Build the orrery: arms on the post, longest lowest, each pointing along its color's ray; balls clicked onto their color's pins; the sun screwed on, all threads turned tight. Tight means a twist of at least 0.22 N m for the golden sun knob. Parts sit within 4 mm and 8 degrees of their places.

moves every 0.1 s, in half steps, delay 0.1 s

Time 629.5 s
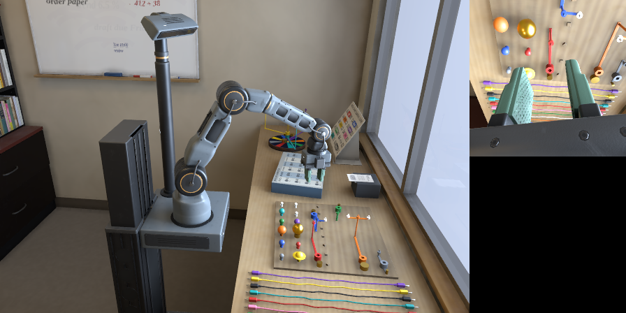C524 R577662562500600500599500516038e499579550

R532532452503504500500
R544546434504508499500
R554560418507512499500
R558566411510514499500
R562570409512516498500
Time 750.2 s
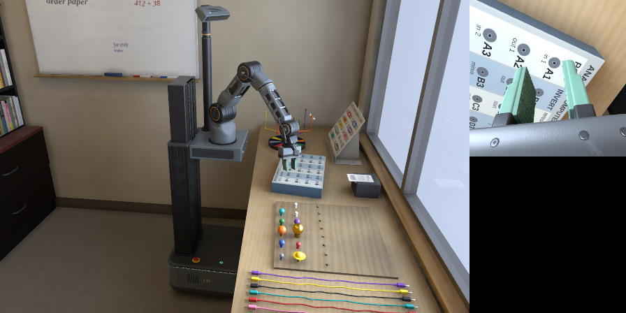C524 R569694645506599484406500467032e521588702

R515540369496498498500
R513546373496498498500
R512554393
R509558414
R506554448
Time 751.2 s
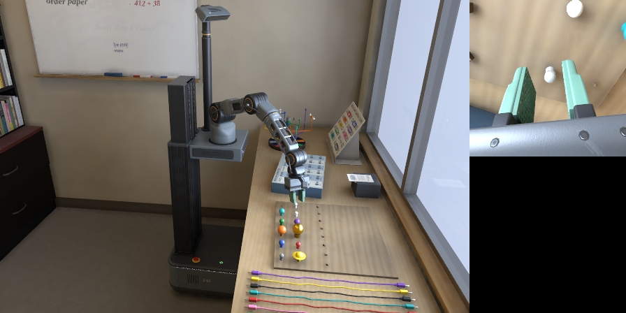C524 R572713609507598482406500466032e528620678

hold
hold
R500514503
R500526503
R498530501
R500526500
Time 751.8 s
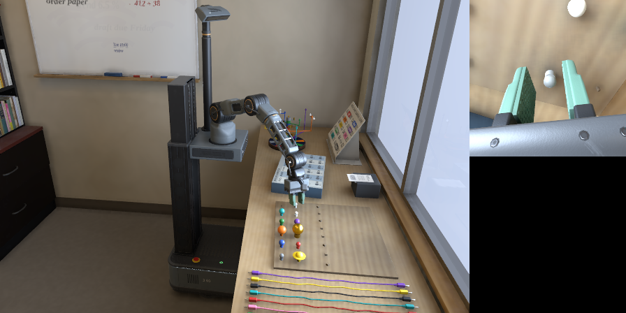C524 R572717609507598481406500466032e528622677

R500516500
hold
hold
R500498500500500500468
hold
hold
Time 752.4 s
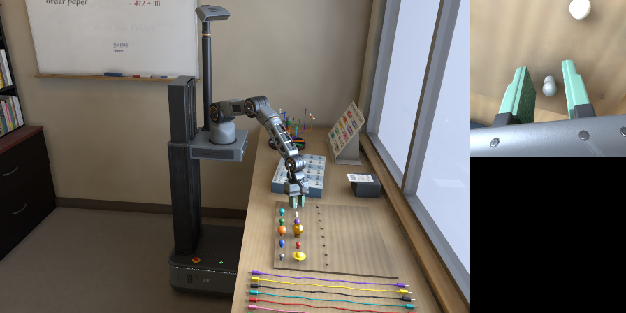C524 R572720609507598481406500466032e529624677

hold
hold
hold
hold
hold
R500484500
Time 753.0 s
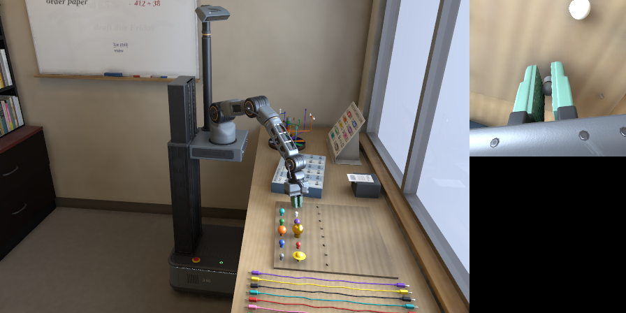C524 R572720609507598481406500466012e529624677

R501464507
R507442530
R515434558500498500500
R523432586501494502500
R526438609501490502500
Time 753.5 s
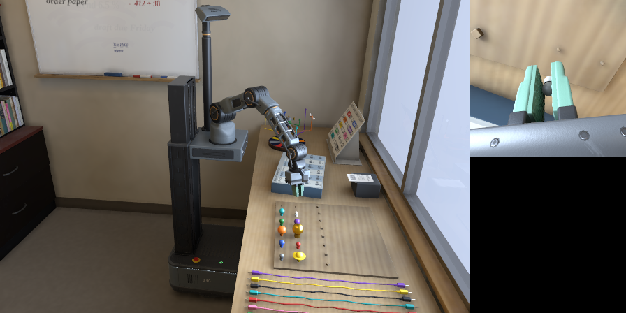C524 R574707617507598481407500464012e528613682

R531446620503484503500
R532454625504478502500
R532460628504472502500
R532464630504468505500
R533466629504466505500
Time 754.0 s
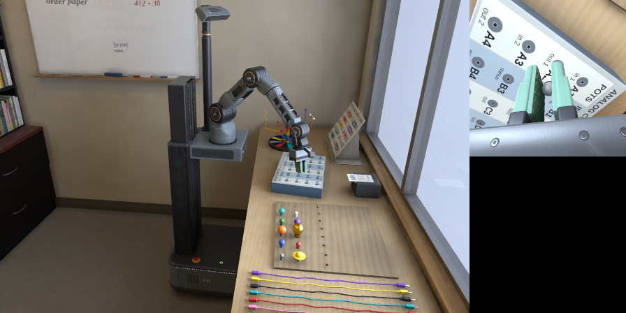C524 R582694649509598484415499448012e528594700

R535468631504464502500
R535470631504462502500
R535472631504462502500
R535474631504464502500
R535476631503464500500
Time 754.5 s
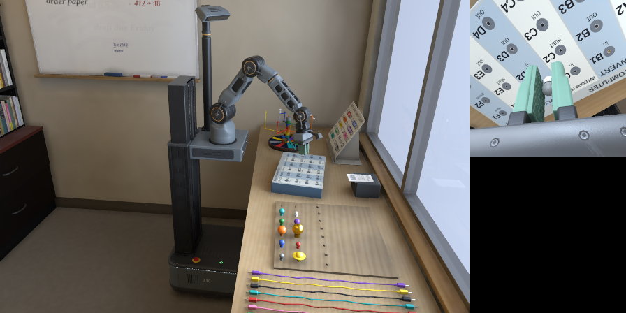C524 R591686684511599489437499423012e526584717

R535476631503464500500
R535476631503464500500
R536476632503464500500
R535478631503464500500
R536478632502464499500
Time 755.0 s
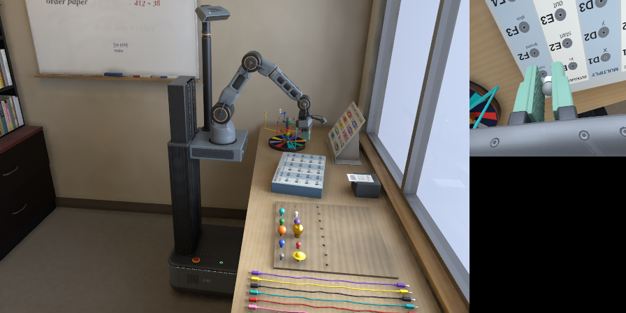C524 R600679718513599495465500406012e524580731

R534478633503464497500
R534480633503464497500
R536480632502464499500
R536480632500464497500
R535482631502464496500
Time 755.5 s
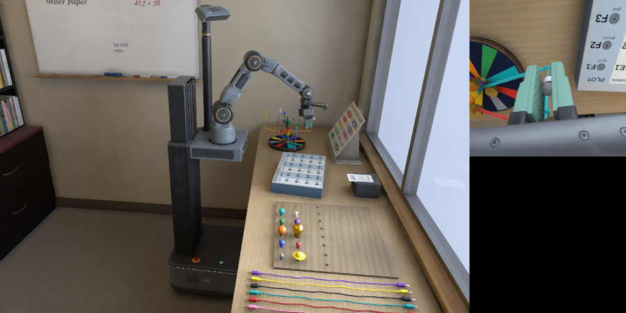C524 R609673753516599500497500400012e527582742

R535482631502464496500
R536482635500466497500
R536484635500470497500
R536486632502474496500
R535488628502482496500
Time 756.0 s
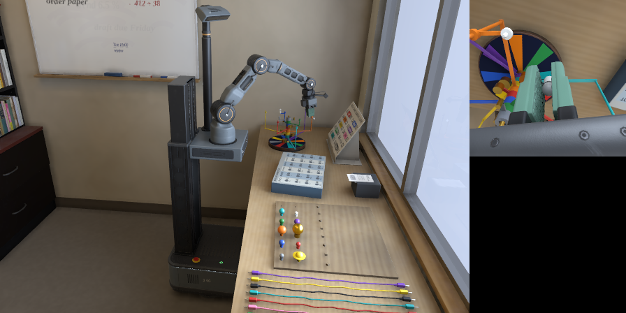C524 R617669788518598505526500403012e534588755

R532492625502488499500
R527502606500492500500
R521510577
R512516545
R506520519
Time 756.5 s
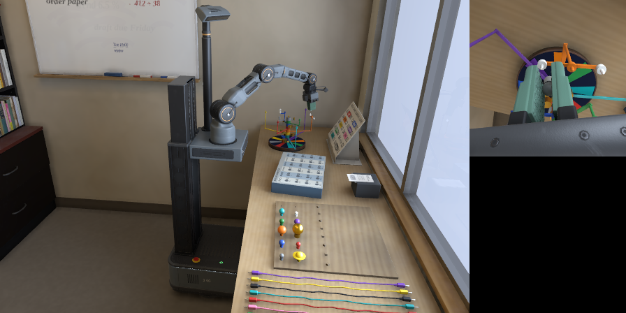C524 R624669815518598506534500406012e542603770

R503516503
hold
R500502500
hold
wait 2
R500504500
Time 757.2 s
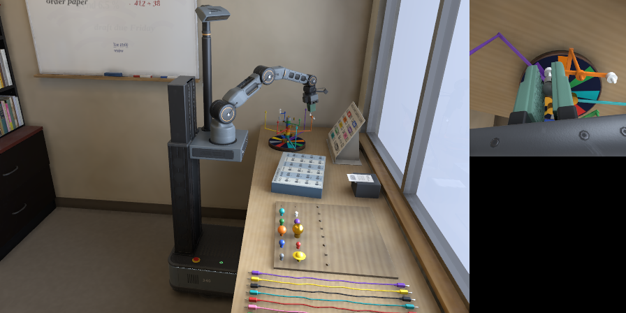C524 R625671817518598507534500406012e543606771

R501508502
R501510502
R500508500
R500510500
R502510499
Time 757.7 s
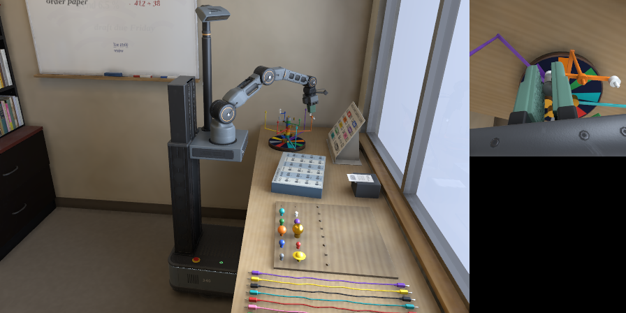C524 R625673817518598507534500406012e544606771

R504514502498500504500
R505518503495500507500
R507520505494500508500
R505522503494500508500
R505526503495500507500
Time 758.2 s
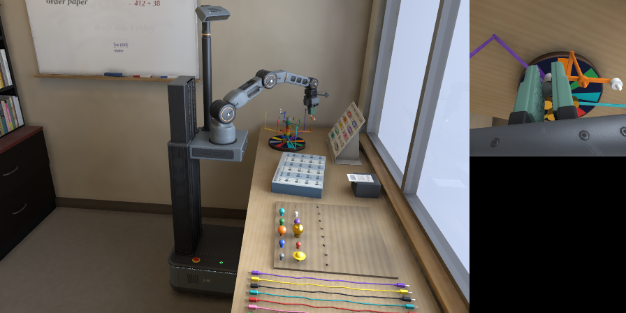C524 R626677817514599503534498406012e546612773

R505530503497500505500
R503526503
R501522502
R499510498502500499500
R496496498503500495500
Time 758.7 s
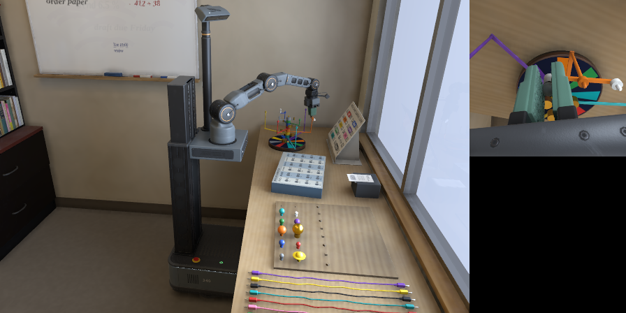C524 R626678818512599502534498406012e548617774

R493486495507500489500
R489480493508500488500
R492482494508500494500
R497488497
hold
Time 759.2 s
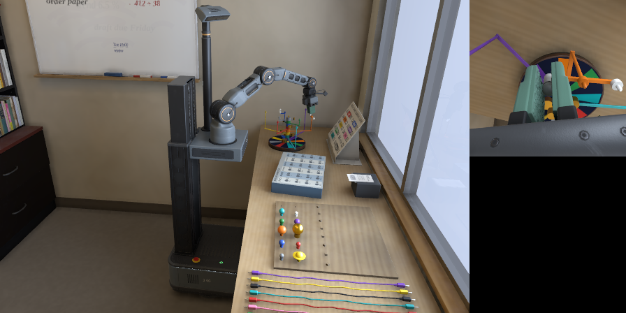C524 R624674817519598507534500406012e544606771

hold
R501496502500500500511
hold
hold
hold
hold
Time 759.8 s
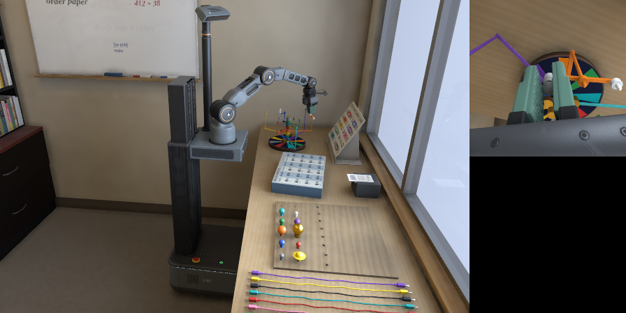C524 R625674817518598507534500406018e544606771

hold
R499492498
R499478498
R499468496
R498468488
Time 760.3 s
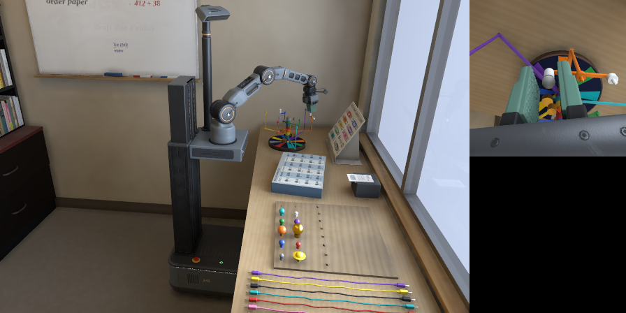C524 R624671817518598507534500406023e543606771

R493478467500500500509
R485488439
R478498409500504500500
R471506388498508501500
R468512375498514501500
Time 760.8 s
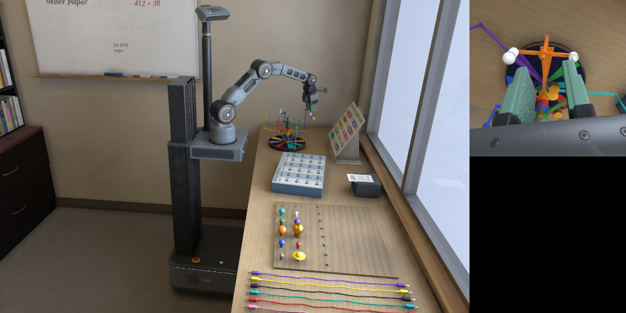C524 R621667801519598507532500405032e539596764

R467514371498518501500
R468516370496522501500
R468518370494528502500
R468520372496530501500
R469522374496532501500
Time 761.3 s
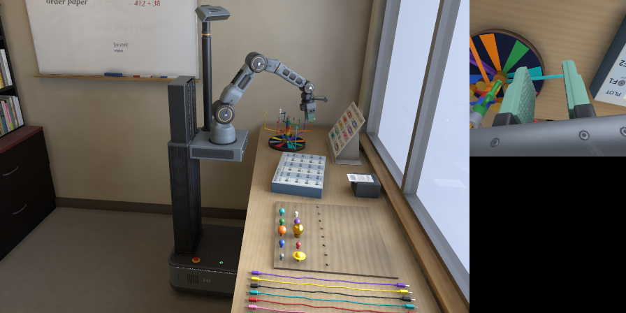C524 R613671767518598501513498401032e530585750

R470522371496532501500
R470522371496532501500
R468520372494532500500
R470522371496534498500
R471522373496532498500
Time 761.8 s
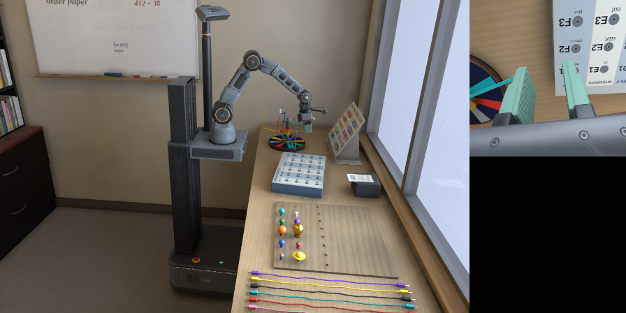C524 R604677733518598492484495401032e525581739

R470524371495532497500
R468524370495532497500
R468524372495532497500
R470524371495534497500
R471524373493532495500
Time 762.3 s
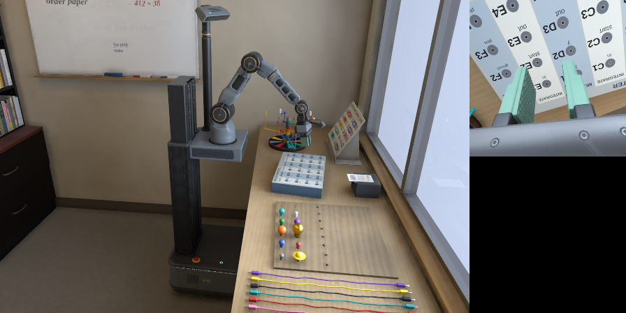C524 R596684698517597484455493411032e524581727

R471524370495532494500
R471524370495532494500
R470526368495532494500
R472526371494530492500
R471524373494532492500
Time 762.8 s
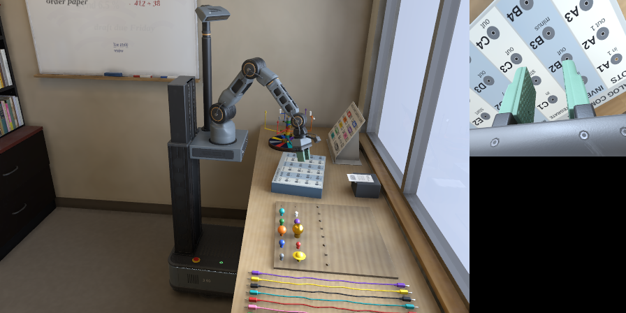C524 R587690664516596475431493428032e526586713

R471526370494532492500
R471528370495532491500
R471528373495530491500
R471528373495526491500
R472530371494522492500
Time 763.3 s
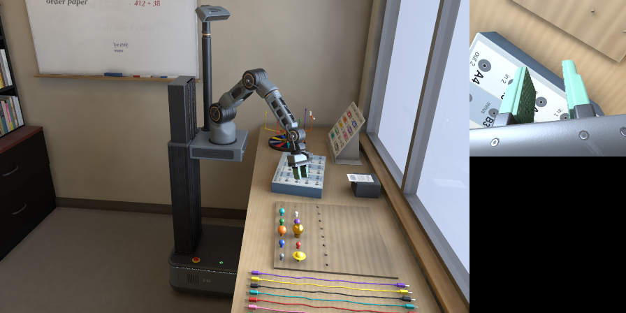C524 R579698630515593467413497450032e527596697

R472532371495520494500
R472534374498516494500
R473536384496510495500
R477536402
R486534431499502498500
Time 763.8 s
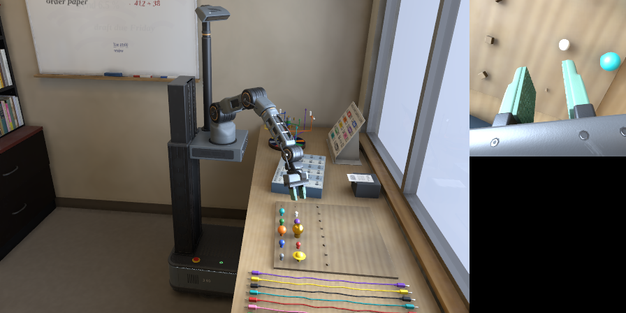C524 R571707598515592463407500463032e525614679

R495530463
R500522484
R502512496
hold
hold
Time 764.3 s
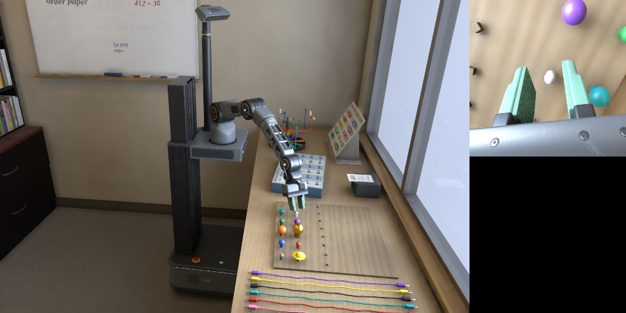C524 R570713591515591462407500464032e525626673

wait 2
R500514500
R500528500
R500532500
R500526500
R500516500
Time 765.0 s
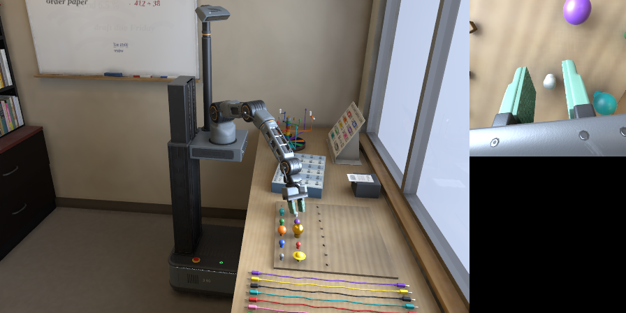C524 R570717591515591462407500464032e525629673

hold
hold
R501498502500500500468
hold
R500500500
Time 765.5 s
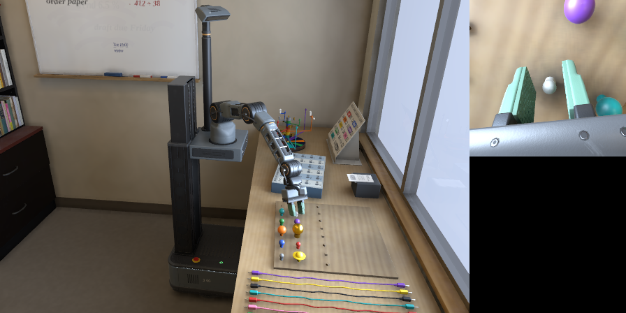C524 R570719591515591462407500464032e525630672

hold
hold
hold
hold
hold
R501484502
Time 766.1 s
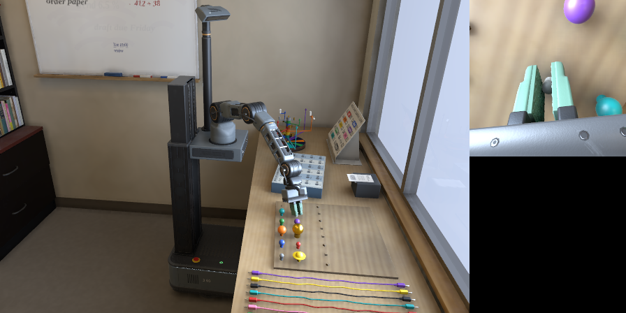C524 R570719591515591462407500464012e525630672

R501468507
R507454530
R515450558500498500500
R525446586501496502500
R531448608501494502500
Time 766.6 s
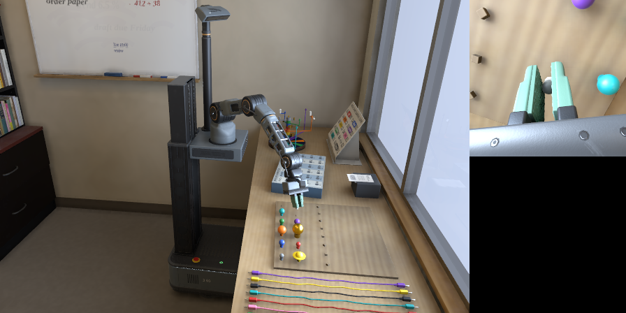C524 R572711597515591462407500463012e525619677

R533454619501490502500
R533458626503484503500
R535462628505482503500
R538464628504478502500
R536468626504476502500
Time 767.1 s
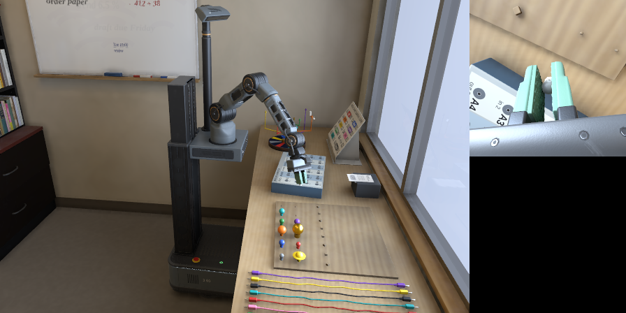C524 R580698628518592465412499453012e527598694

R535468628504476502500
R536470629504476502500
R538470628504476502500
R539472630503476500500
R539472630503476500500
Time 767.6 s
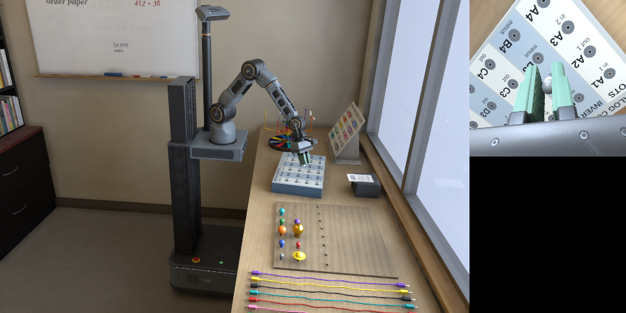C524 R589689662523593472424499435012e525586712

R537472631503476500500
R538472628503476500500
R538474628500476500500
R538474628500476500500
R538476628502476499500
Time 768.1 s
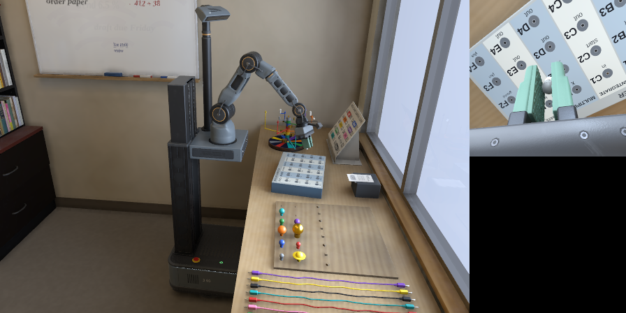C524 R599682696528593478440500420012e523580727

R539474630502476499500
R539474632502474499500
R539474632502476499500
R539476630500476497500
R539476630500476497500
